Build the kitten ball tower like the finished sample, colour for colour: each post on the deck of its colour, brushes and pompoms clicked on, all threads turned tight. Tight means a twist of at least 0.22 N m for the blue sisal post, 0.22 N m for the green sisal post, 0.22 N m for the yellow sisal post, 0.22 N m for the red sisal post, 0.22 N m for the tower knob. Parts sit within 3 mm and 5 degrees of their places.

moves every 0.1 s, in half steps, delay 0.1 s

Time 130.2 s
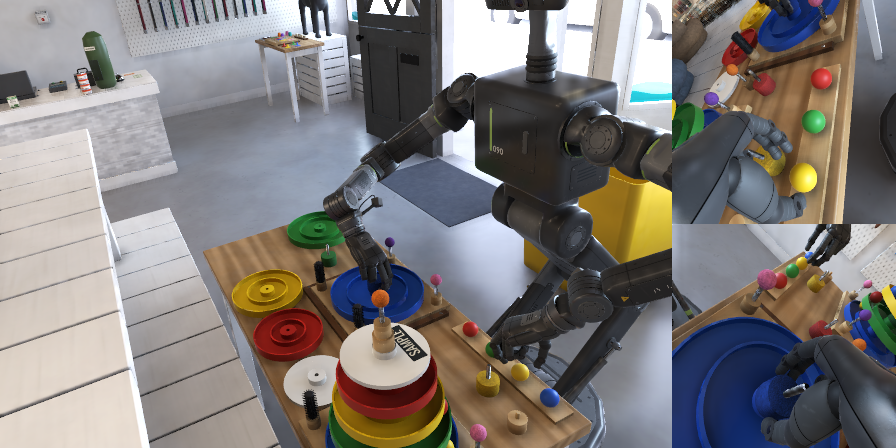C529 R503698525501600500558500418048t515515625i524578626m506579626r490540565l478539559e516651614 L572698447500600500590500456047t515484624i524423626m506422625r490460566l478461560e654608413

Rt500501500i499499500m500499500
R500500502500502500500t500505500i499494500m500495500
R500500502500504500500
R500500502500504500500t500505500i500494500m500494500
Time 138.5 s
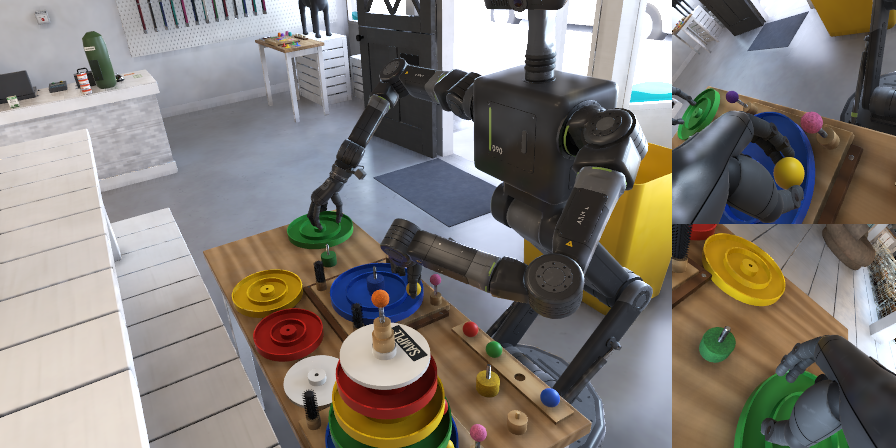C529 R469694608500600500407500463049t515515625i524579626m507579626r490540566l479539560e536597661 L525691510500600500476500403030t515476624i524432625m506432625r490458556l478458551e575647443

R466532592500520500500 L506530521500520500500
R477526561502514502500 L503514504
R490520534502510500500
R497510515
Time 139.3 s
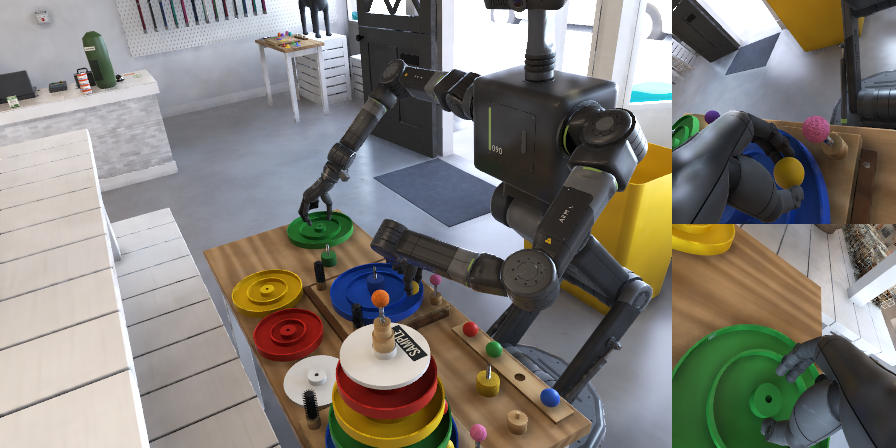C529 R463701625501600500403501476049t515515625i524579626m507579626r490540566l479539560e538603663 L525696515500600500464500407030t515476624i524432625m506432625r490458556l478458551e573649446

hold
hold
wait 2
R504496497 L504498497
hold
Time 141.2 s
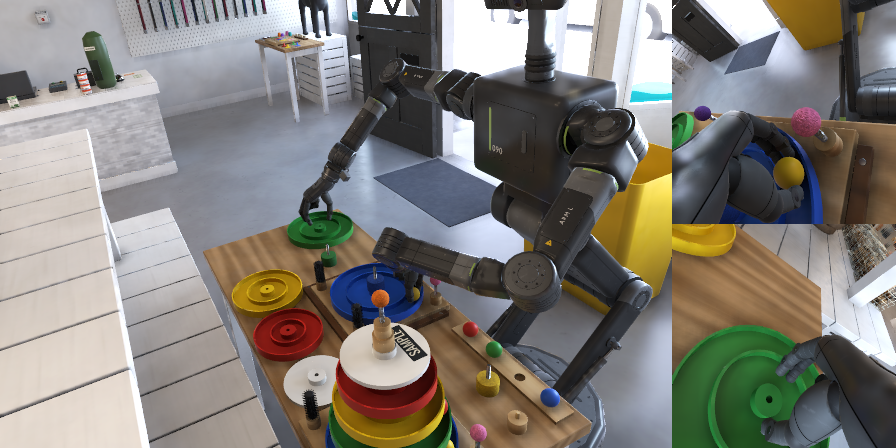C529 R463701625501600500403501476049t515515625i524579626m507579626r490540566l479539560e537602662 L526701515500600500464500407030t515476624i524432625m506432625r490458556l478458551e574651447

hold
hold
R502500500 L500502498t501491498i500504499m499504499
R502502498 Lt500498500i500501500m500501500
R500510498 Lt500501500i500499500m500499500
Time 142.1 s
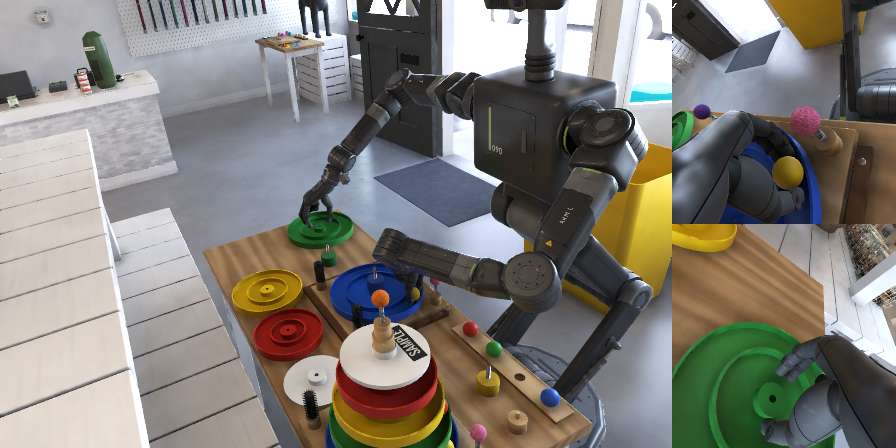C529 R462704625501600500403501476049t515515625i524579626m507579626r490540566l479539560e543614664 L526701515500600500465500406035t515479624i524429625m506429625r490458556l478458551e575651447

R502514498 L502470500t500503500m500496500r500501504l500502504
R502510498 L500462498i500498500l500501503
R502506498 L500464498500502500500i500499500r500501507l500502505
L502476498i500499500l500500503
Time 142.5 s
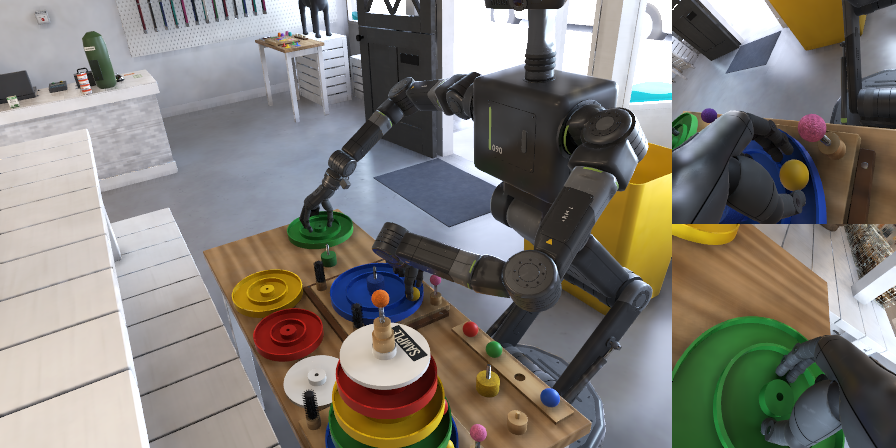C529 R462708625501600500403501476049t515515625i524579626m507579626r490540566l479539560e544619664 L526696515500600500465500406042t515482624i524426625m506425625r490459560l478460554e574649446

L502490500r500500504l500500503
Rm499500500 Lr500500502
Lr500500502l500500502
R502500500
R502500500500498500500t500505500i500494500m500495500 Ll501500501
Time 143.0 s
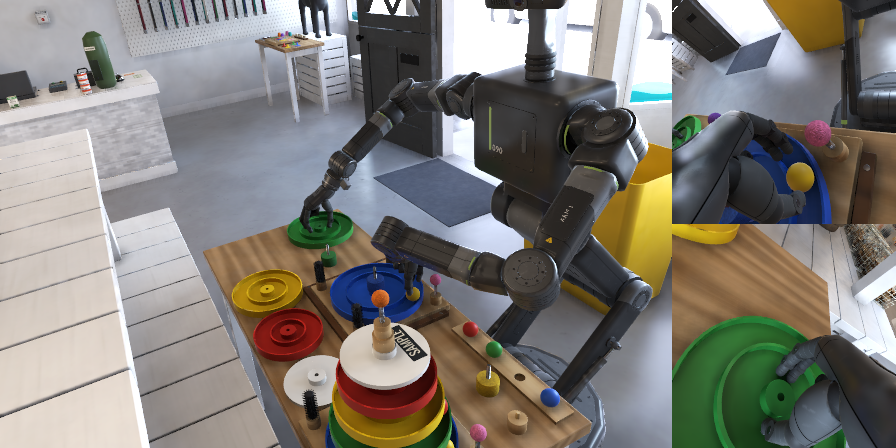C529 R462708625500600500403500476049t515515625i524579626m506579625r490540566l479539560e544619664 L526694515500600500464500407042t515482624i524425625m506425625r490460566l478460558e573648446

R502498500 Ll501501501
R502496500500496500500t500505500i500494500m500495500
R502496500500496500500t500505500i500493500m500495500
R502496500500496500500t500504500i500493500m500495500
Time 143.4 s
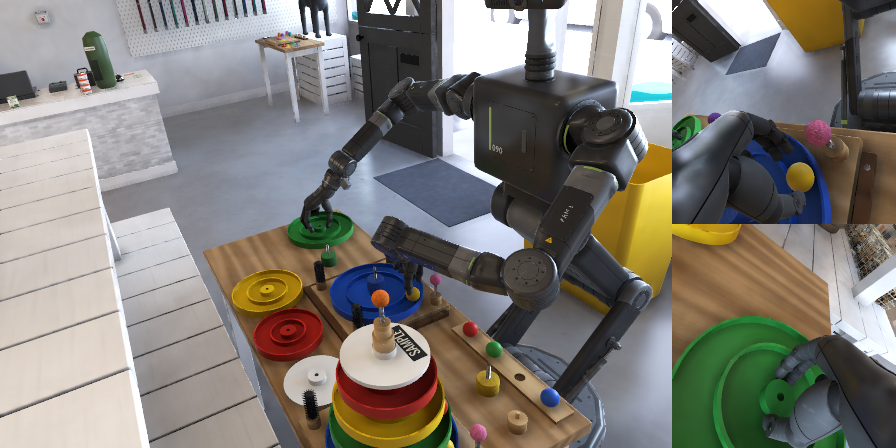C529 R462708625500600500403500475039t515519625i524573626m506574625r490540566l479539560e544618664 L526694515500600500464500407042t515482624i524425625m506425625r490460566l479461559e573648446

R502496498502496500500t500500499i500493500m500495500
R502498498502496500500i500498500m500495500
R502498498i500499499m500495500
Rt500502500i500496499m500499500
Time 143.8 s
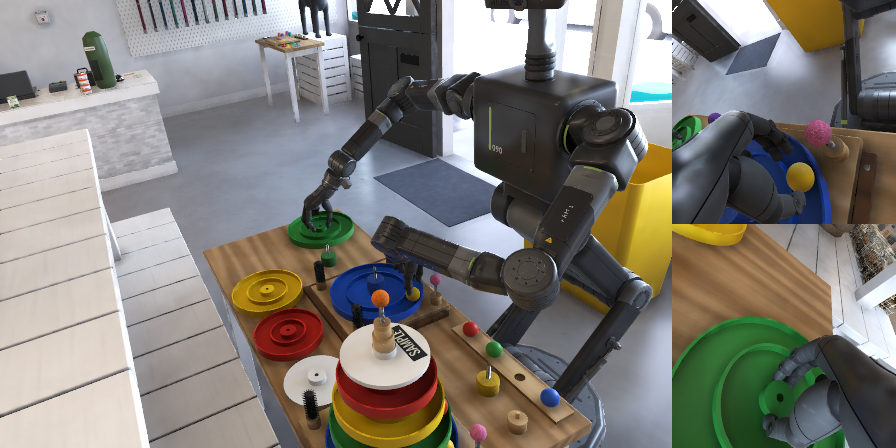C529 R462708625500600500404501472034t515518624i524568626m506567626r490540566l479539560e543617664 L526694515500600500464500407042t515482624i524425625m506425625r490460566l479461559e573648446

Rt500511498i499492498m500497498r500500499l500500499
Rt501520496i498489497m500493496r500500497l500500497
R502494500500498500500t502522495i498489497m500492496l501500497 L500496498t500502500i500497500m500497500
R502478498500492500500t501517497i499491498m500494498r500500497 L499484492502494500500
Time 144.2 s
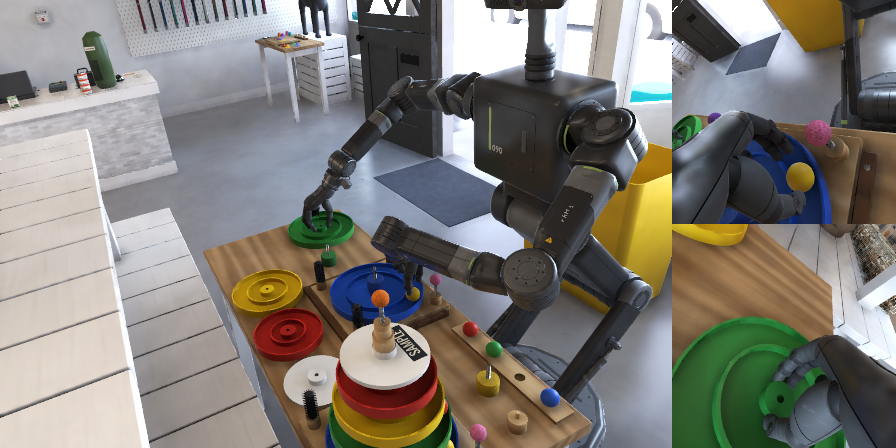C529 R463708625501600500404501472031t515520624i524566625m506566625r490540564l479539558e543617664 L526694515500600500464500407043t515482624i524425625m506425625r490460566l479461559e573648446

R499460494500482500500r500500497l501501498 L497470482502486500500m500498500
R496444478500468500500t502518497m500493498l500500498 L496470458500478502500
R494434465500458500500t502520496i498489497m500492497r500500497l500500498 L497478438500474500500
R493432452500452500500t502523494i498487496m500490496l500500498 L499484427500472500500
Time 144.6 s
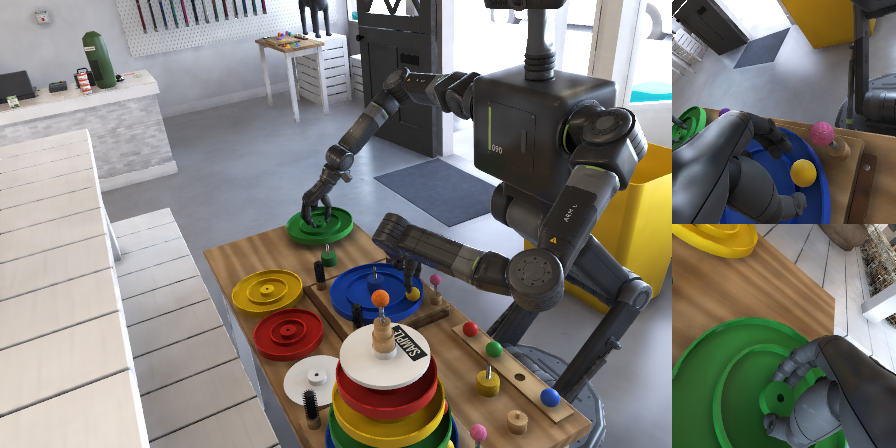C529 R462700623501600501410501457031t515521624i525566626m506567625r490540561l479540555e539605663 L525689509500600500475500403047t515484624i524422625m506422625r490460566l479461559e578647439

R497434427500440500500r500501497l500501498 L515494418500466500500
R500438402498428500500l500501498e515610493 L536506406500460500500
R508442387498420500500r500501498l500501498e495638470 L563516409500456500500
R515448381500418500500 L586522423500454500500
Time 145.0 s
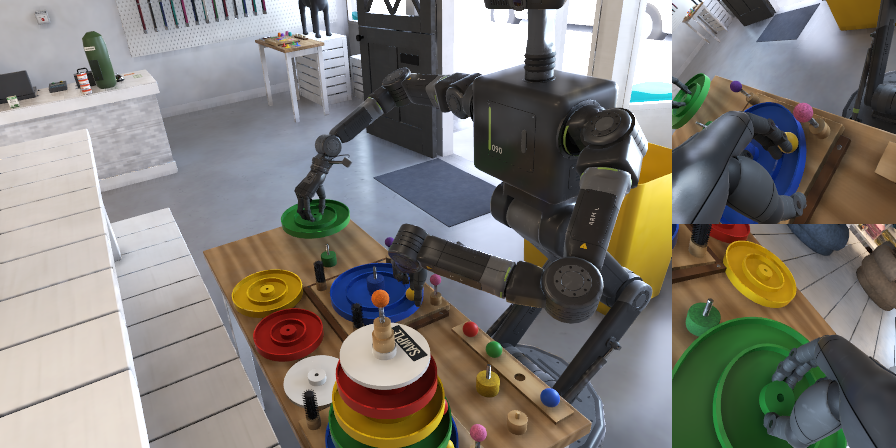C529 R461687607500600500437501422030t515521624i525566626m507567625r490541558l478541552e539621661 L529689492500600500500500400047t515484624i524422625m506422625r490460566l479461559e595646427

R520452376500416500500 L600526449500454500500
R528456373500414500500t503523494r499501499l500501499 L609530472500454500500
R536458374500412500500 L592528493500462500500
R542462376500412500500 L562522505500474500500
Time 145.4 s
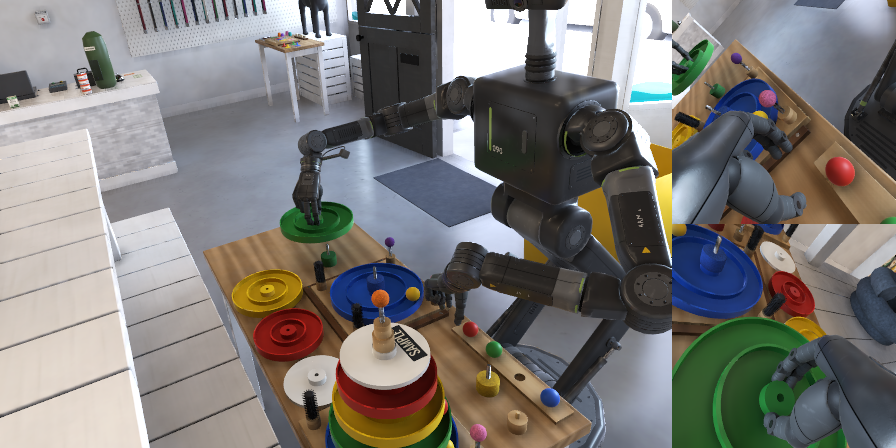C529 R466679582500600501492501400030t515521624i525566626m507567625r490541556l478542551e527636645 L549695483500600500532500405047t515484624i524422625m506422625r490460566l479461559e622643419

R548464375500412500500i497487496r500502499e427524400 L532516506500486500500
R555466378500414500500e431512399 L513508502
R563470379500424500500e441508401
R570474383500440498500
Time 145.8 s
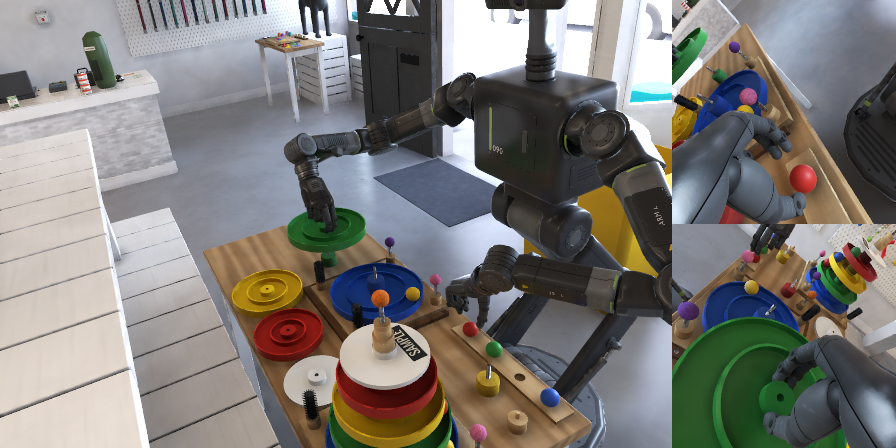C529 R475673560499600501545501411030t515521624i524566626m507567625r490543556l478542551e516639630 L555698484500600500540500409047t515484624i524422625m506422625r490460566l479461559e627642418

R578480390500464498500
R585488395500484500500
R587508407
R586532423
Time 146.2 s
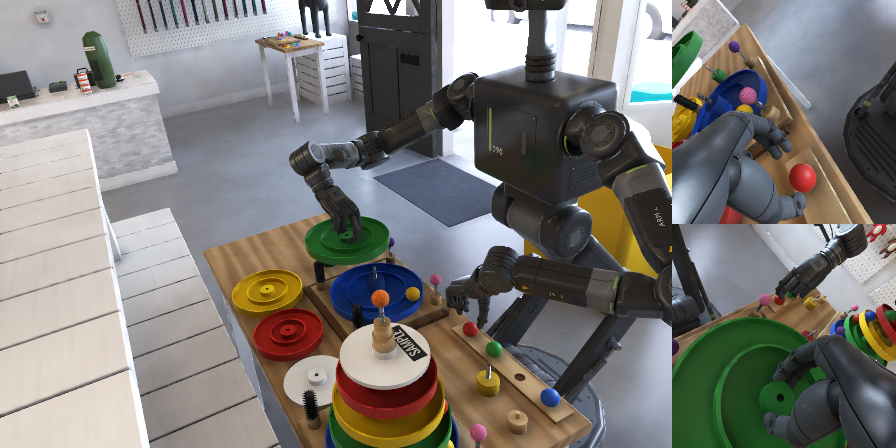C529 R490669537499600501569501428030t515521624i524566626m507567625r490543555l478542551e509642613 L555698483500600500540500408047t515484624i524422625m506422625r490460566l479461559e627642418

R566548451
R536548477
R511532496
R500514502
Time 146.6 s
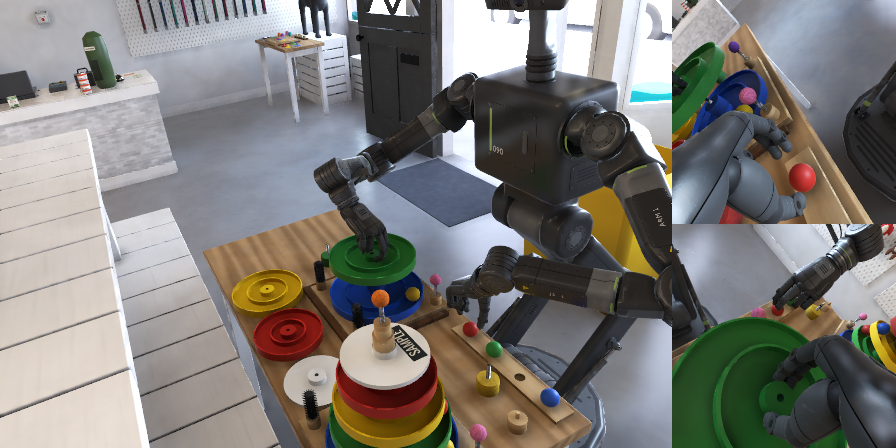C529 R503679525499600501569501428030t515521624i524566626m507567625r490543555l478542551e513650608 L555698483500600500540500408047t515484624i524422625m506422625r490460566l479461559e627643418

hold
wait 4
R500498502 L500498502
hold
R500498502
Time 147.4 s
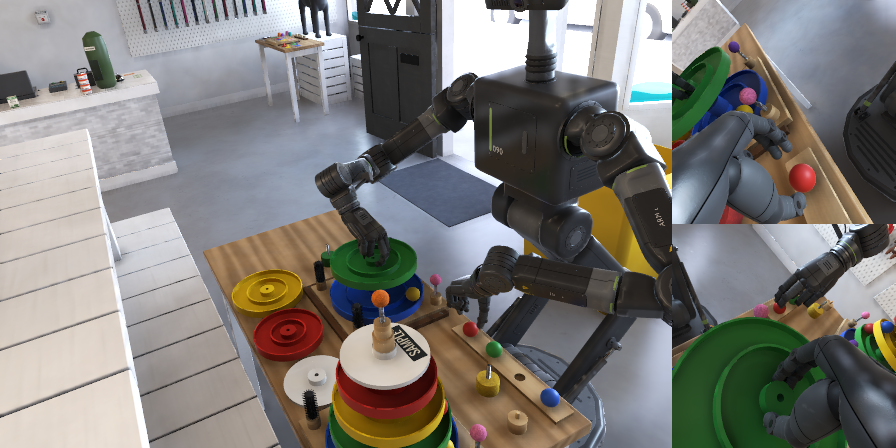C529 R503680525499600501569501428030t515521624i524566626m507567625r490543555l478542551e513650608 L555698483500600500540500408047t515484624i524422625m506422625r490460566l479461559e627643418

L500500502
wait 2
R502498502
R506500499
R506504499
R504508499
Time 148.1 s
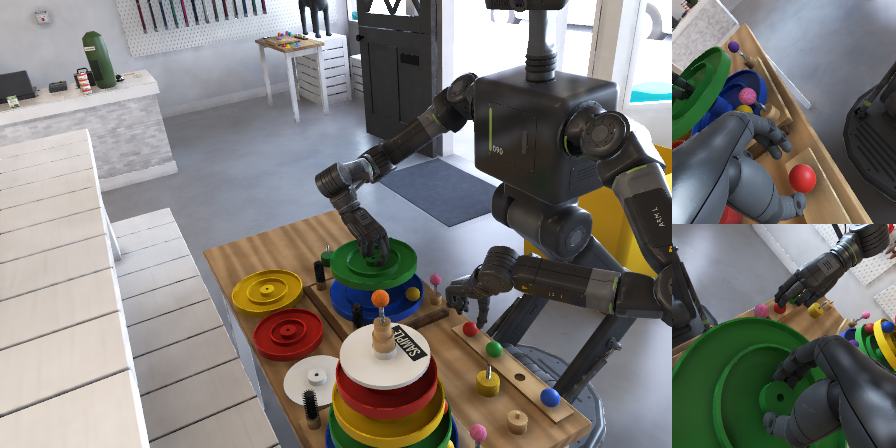C529 R504680525499600501569501428030t515521624i524566626m507567625r490543555l478542551e513650608 L555698484500600500540500408047t515484624i524422625m506422625r490460566l479461559e627643419

R502510500
R502510500
R500510502
R500510502
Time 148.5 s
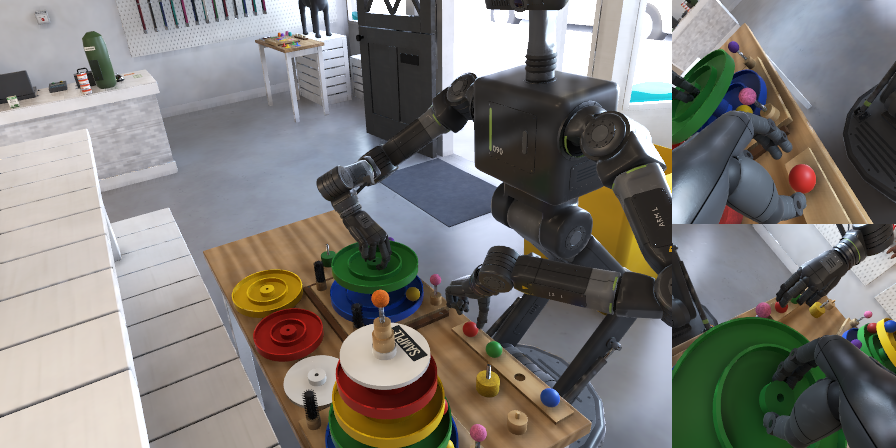C529 R504683525500600501569501428030t515521624i524566626m507567625r490543555l478542551e514651608 L555698484500600500540500408047t515484624i524422625m506422625r490460566l479461559e627643419

R500510502
R500508500
R500508500
R502510500
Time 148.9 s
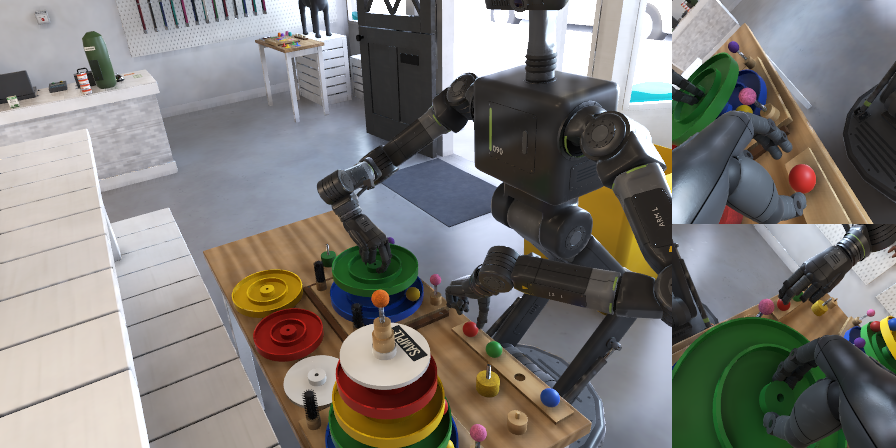C529 R504685525499600501569501428030t515521624i524566626m507567625r490543555l478542551e514652608 L555698484500600500540500408047t515484624i524422625m506422625r490460566l479461559e627643419

R502510502
R502510502
R500510502m499491497
R500510502
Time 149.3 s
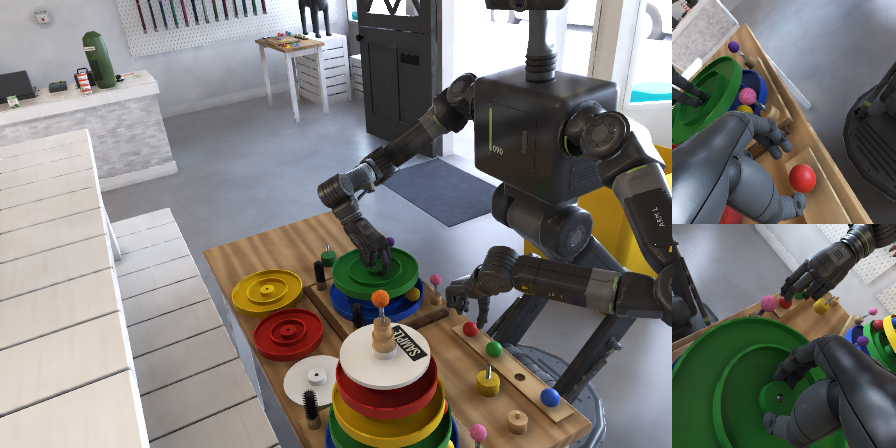C529 R504688525500600501569501428030t515521624i524566626m507567625r490543555l478542551e515653608 L555698484500600500540500408047t515484624i524422625m506422625r490460566l479461559e627643419

R500508500
R500508500
R500506500
R500504502
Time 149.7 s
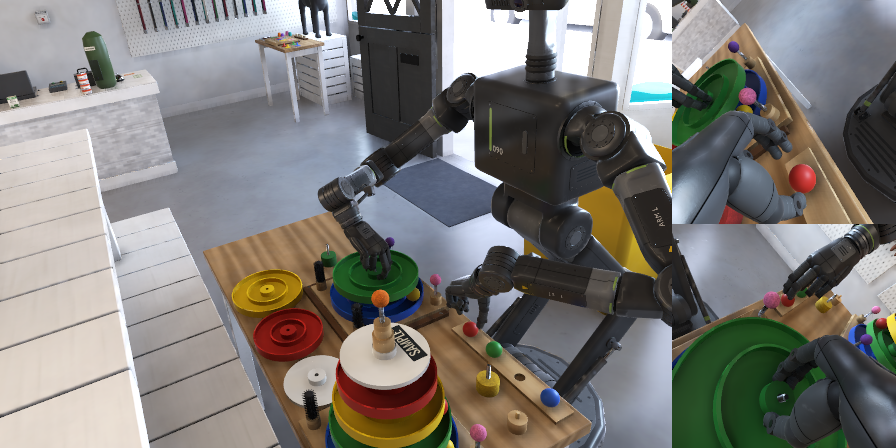C529 R504690525500600501569501428030t515521624i524566626m506567625r490543555l478542551e516653608 L555698484500600500540500408047t515484624i524422625m506422625r490460566l479461559e627643419

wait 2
R500500502t501513497i499493498m500495498
R500498502t500501500i500499500m500499500
Rt500499500i500501500m500501500
Rt500499500i500502500m500502500
R500498500498502500500t500499500i500502500m500502500
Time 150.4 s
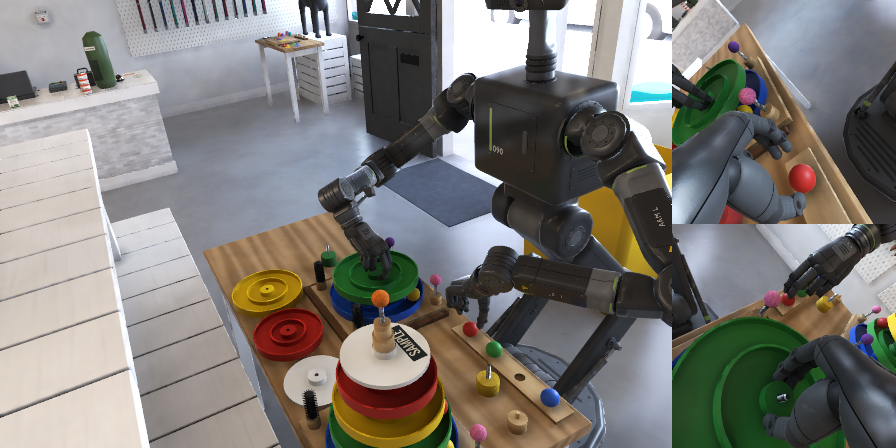C529 R504690525500600501569501428034t515519624i524567626m506568625r490543555l478542551e516653608 L555698484500600500540500408047t515484624i524422625m506422625r490460566l479461559e627643419

R500496500t500498500i500502500m500503500
R500482502t500493500i500510500m500509500r500499502l500499501
R499464504500502500500t500490500i500514500m500512500r500498506l501498505
R487440521500506500500t500494500i500511500r500499504l500498504
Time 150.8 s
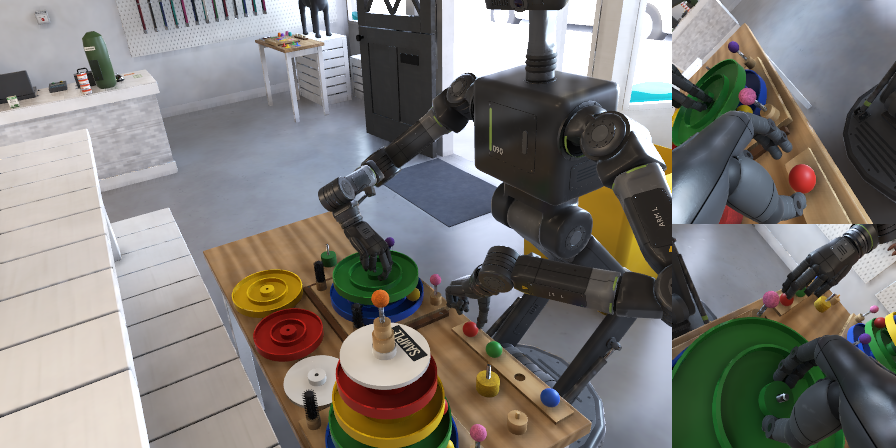C529 R504689525499600500569500427041t515516624i524572626m506572625r490543556l478542551e516653609 L555698484500600500540500408047t515484624i524422625m506422625r490460566l479461559e627643419

R472426546500508500500t500499500r500497504l501499506
R451446578500512500500r500498504
R435478601500514498500l501499504
R427504615502516498500r500500502l500500502 L500498502
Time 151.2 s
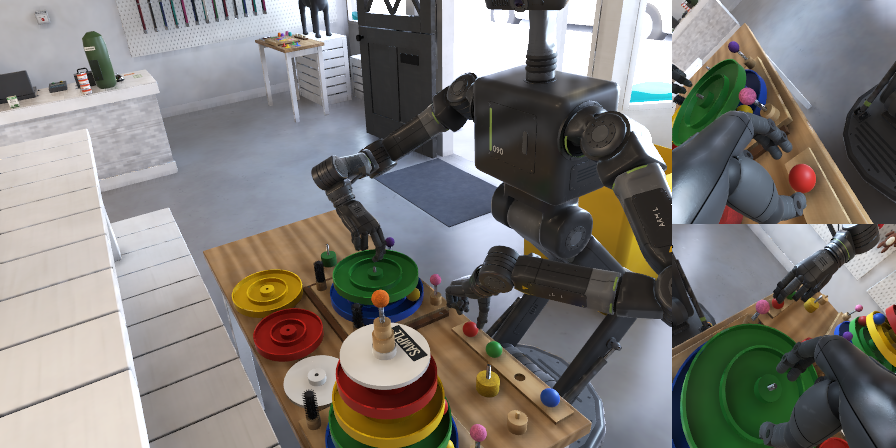C529 R497677536499600500563500423056t515511624i524583626m506582625r490539563l479539558e515646620 L555698484500600500540500408047t515484624i524422625m506422625r490460566l479461559e627643419

R428514617502514500500r500500502l500500501
R427522615500514500500
R429528613500514500500r500501501
R432538604500516500500r500501501
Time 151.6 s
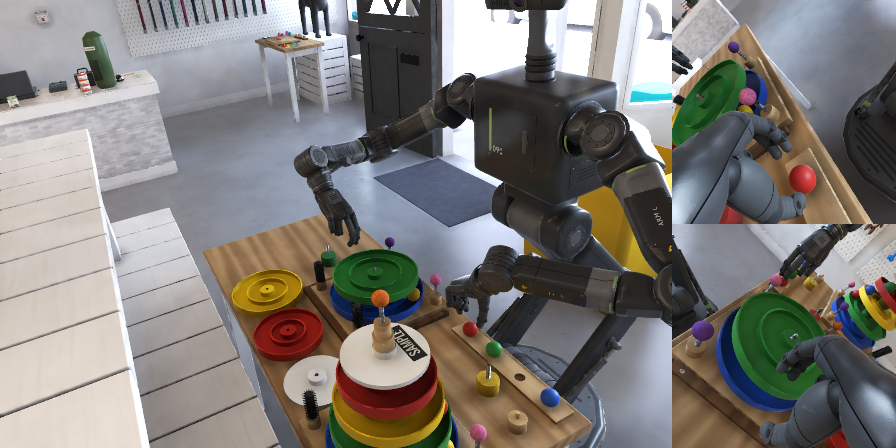C529 R481680560500600500555500416056t515511624i524583626m506582625r490539565l479539559e519642632 L555698484500600500540500408047t515484624i524422625m506422625r490460566l479461559e627643419

R441548590502514502500
R460550560502510502500
R483542530502506502500
R497524507
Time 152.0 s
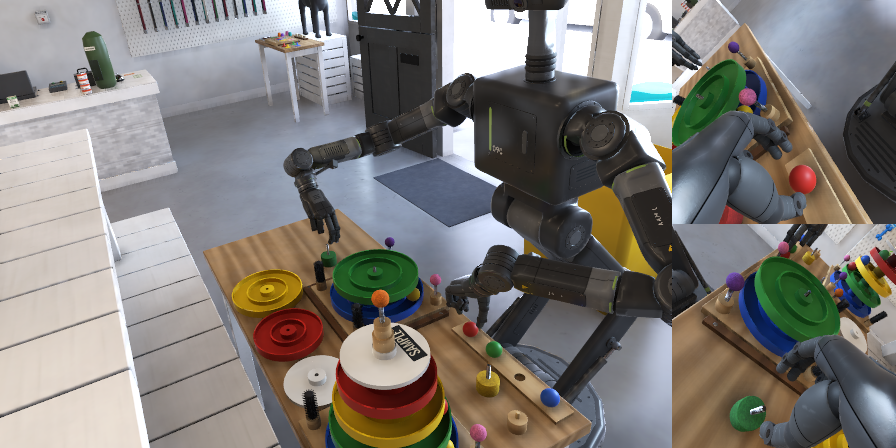C529 R471689576500600500547500412056t515511624i524583626m506582625r490540566l479539559e521642635 L555698484500600500540500408047t515484624i524422625m506422625r490460566l479461559e627643419

hold
R502498498500500500500
hold
hold
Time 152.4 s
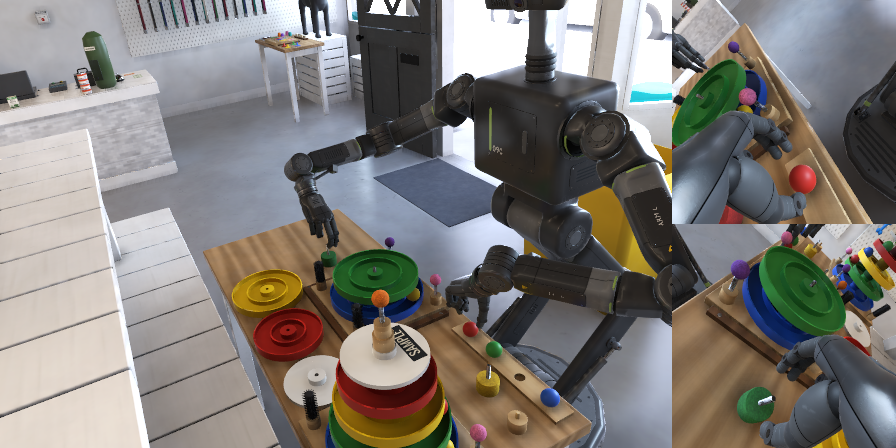C529 R471692576500600500547500412056t515511624i524583626m506582625r490540566l479539559e521642635 L555698484500600500540500408047t515484624i524422625m506422625r490460566l479461559e627643418

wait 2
R500498498
hold
R502498498
hold
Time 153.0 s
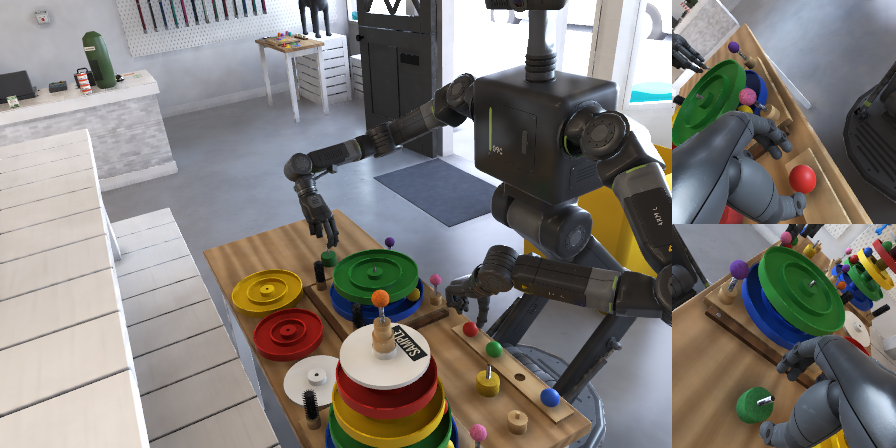C529 R471692576500600500547500412056t515511624i524583626m506582625r490540566l479539559e521642635 L555698484500600500540500408047t515484624i524422625m506422625r490460566l479461559e627643419

hold
hold
Re495486507
Re490468514
Re487458517
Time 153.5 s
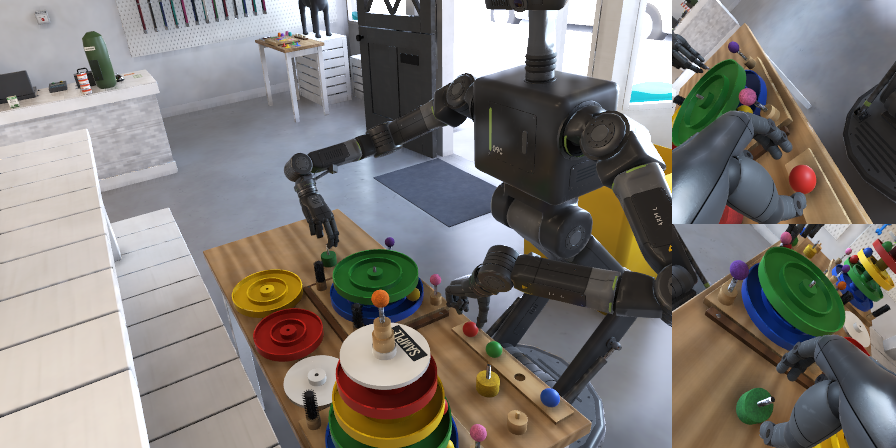C529 R471692576500600501547501412056t515511624i524583626m506582625r490540566l479539559e520639636 L555698484500600500540500408047t515484624i524422625m506422625r490460566l479461559e627643419

Re486458515
Re488460512
Re488460510
Re487460508
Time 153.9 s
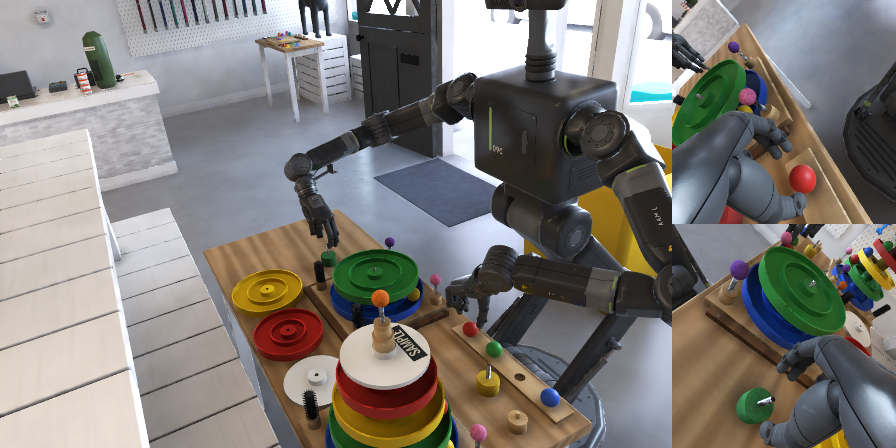C529 R471692576500600501547501412056t515511624i524583626m506582625r490540566l479539559e517631639 L555698484500600500540500408047t515484624i524422625m506422625r490460566l479461559e627643419

Re487464504
Re489464504
Re488466502
Re488466500
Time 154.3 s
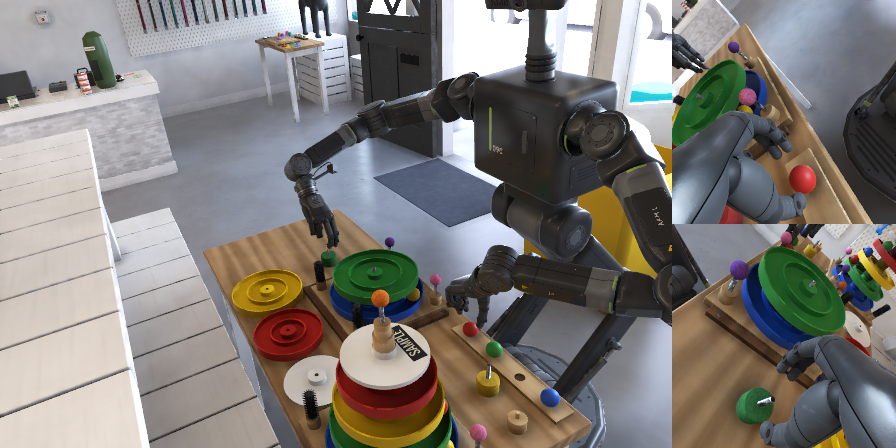C529 R471692576500600501547501412056t515511624i524583626m506582625r490540566l479539559e515623640 L555698484500600500540500408047t515484624i524422625m506422625r490460566l479461559e627643419

Re490468500
Re489468498
Re489470496
Re491474496
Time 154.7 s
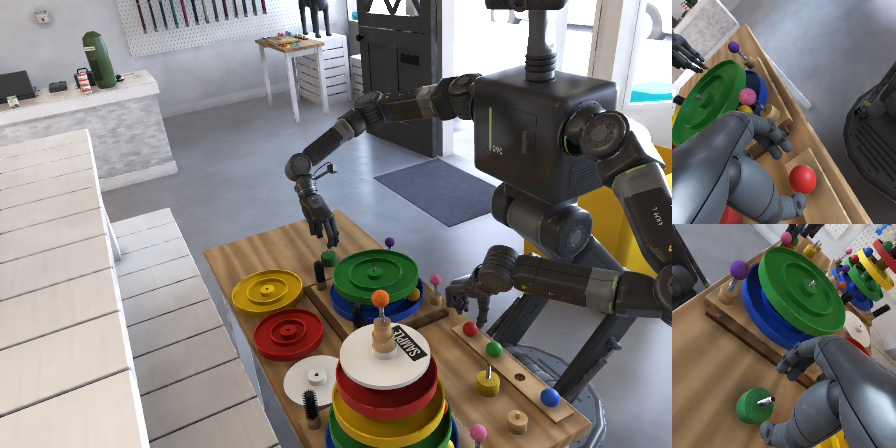C529 R471692576500600500547500412056t515511624i524583626m506582625r490540566l479539559e513617639 L555698484500600500540500408047t515484624i524422625m506422625r490460566l479461559e627643419

hold
hold
hold
R502512500
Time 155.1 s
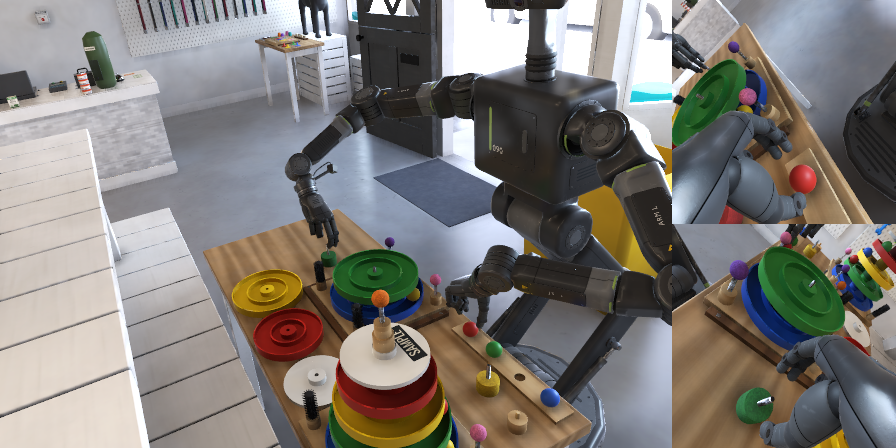C529 R471692576500600500547500412056t515511624i524583626m506582625r490540566l479539559e512615639 L555698484500600500540500408047t515484624i524422625m506422625r490460566l479461559e627643419

R502530500
R502554500
R500570498e490526477
R502564498
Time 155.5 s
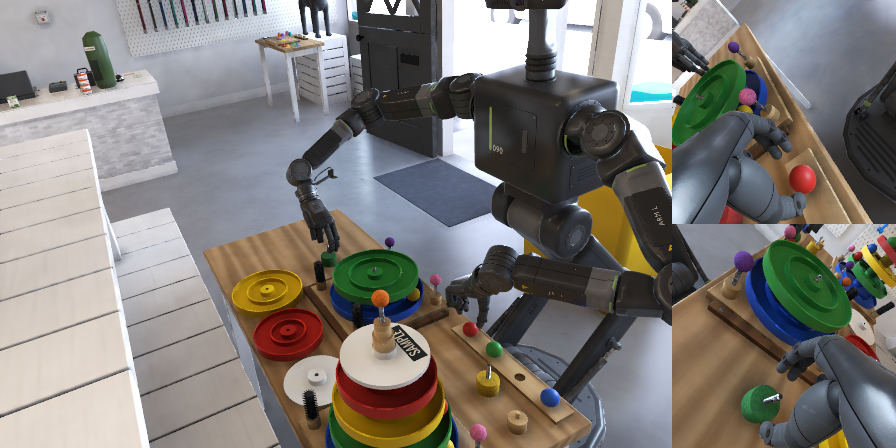C529 R471700576500600500547500412056t515511624i524583626m506582625r490540566l479539559e511619636 L555698484500600500540500408047t515484624i524422625m506422625r490460566l479461559e627643419

R500542498
R502518500
R502504500
hold
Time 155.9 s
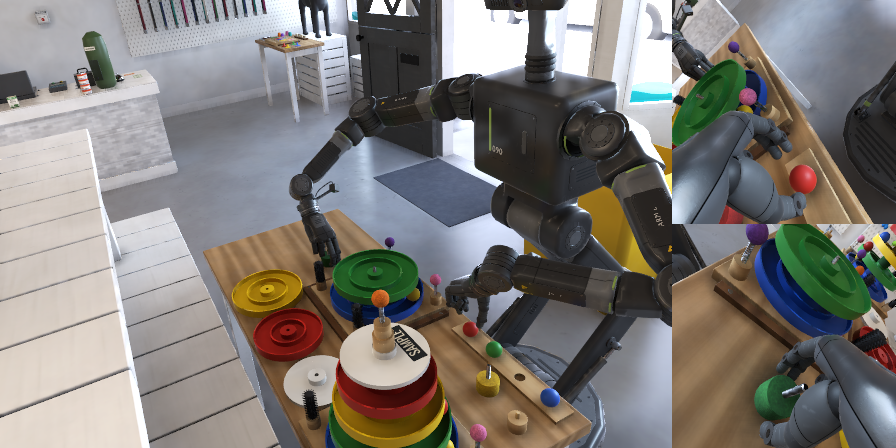C529 R471708575500600500547500412056t515511624i524583626m506582625r490540566l479539559e510622634 L555698484500600500540500408047t515484624i524422625m506422625r490460566l479461559e627643418

hold
R500498500500498500500t500505500i499496500m500495500
R500498500500496500500
R500498498500496500500t500505500i500495500m500495500
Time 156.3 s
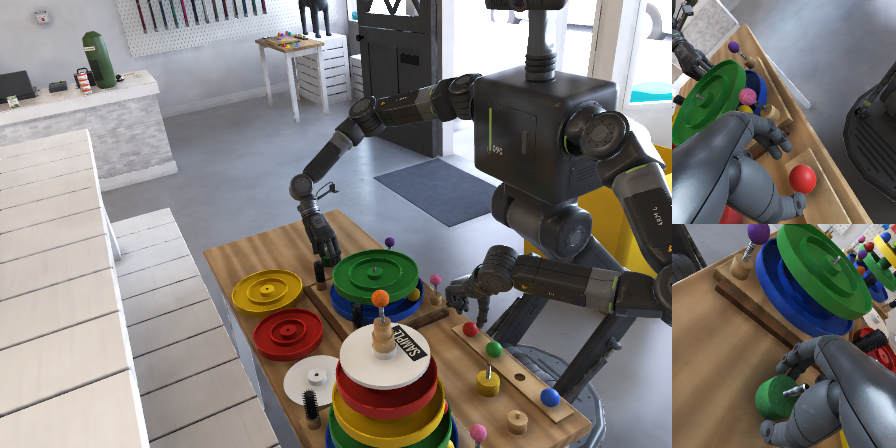C529 R471708576500600500548500412049t515514625i523580626m506578625r490540566l479539559e510622634 L555698484500600500540500408047t515484624i524422625m506422625r490460566l479461559e627643418

R502498500500496500500t500504500i500494500m501495500
R502498500500496500500t500504500i500494500m501495500
R502498500500496500500t500504500i500493500m500495500
Rt500499500i500493500m499500500
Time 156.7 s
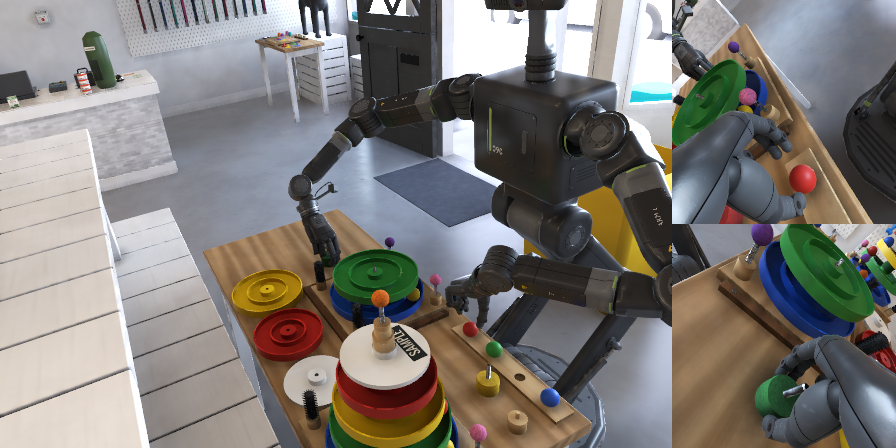C529 R471708575500600500550500413041t515518625i524574626m507573626r490540566l479539559e510622633 L555698484500600500540500408047t515484624i524422625m506422625r490460566l479461559e627643418

Rt500505499i500496499m500498499
Rt501517497i499493498m500493498r500500498l500500498
Rt502524495i499491497m500490497r500500497l501500497
Rt502521495r500500497
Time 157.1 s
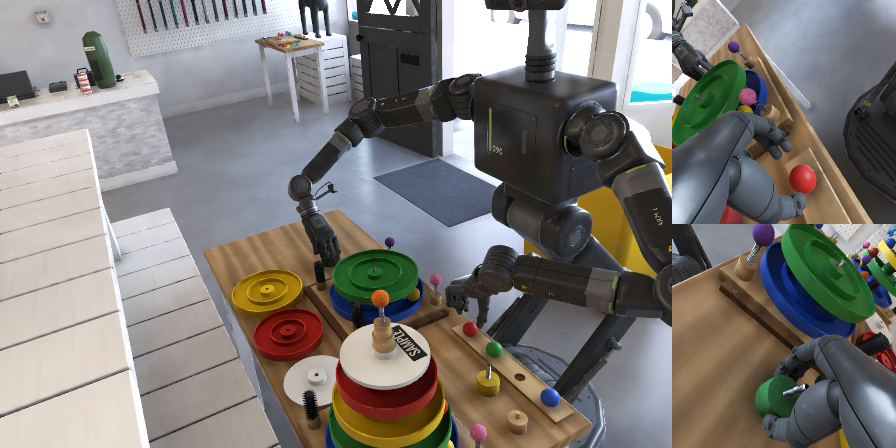C529 R471708575500600500551500414037t515520624i524571625m506572625r490540564l479539558e510622633 L555698484500600500540500408047t515484624i524422625m506422625r490460566l479461559e627643418

R500490500500496500500t502521495i499489497m500490497r500500497l501501497
R500476500500488500500r500500497
R502452498500472502500t501520496i498488498r500500497l500500498
R507426493500452500500r500500497l500500498
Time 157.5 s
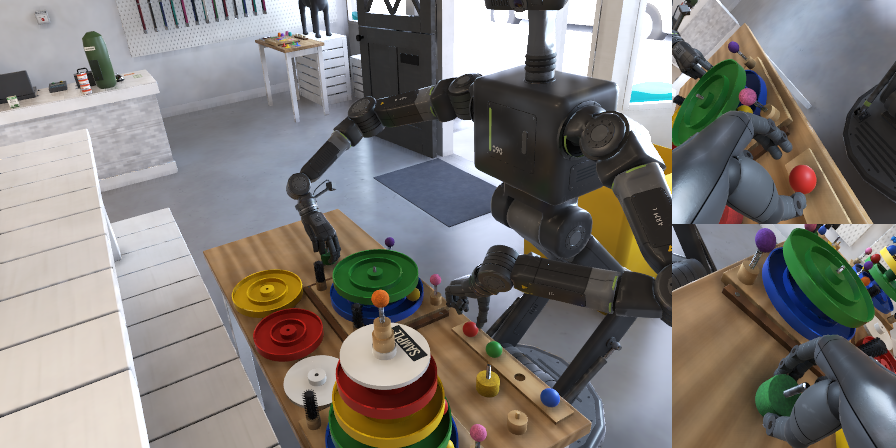C529 R471703576500600500558500419036t515520624i524571625m507571625r490540561l479540555e509621633 L555698484500600500540500408047t515484624i524422625m506422625r490460566l479461559e627643418

R515410481500434500500t502521495m499489497l500500498
R524408465500422500500t502523494i498487497r500501497l500501498e470464461
R537418448502418500500t502526493i498486496m500488496l500501498e466468447
R549434434502416500500t502529492i498485496m500486496e467474439
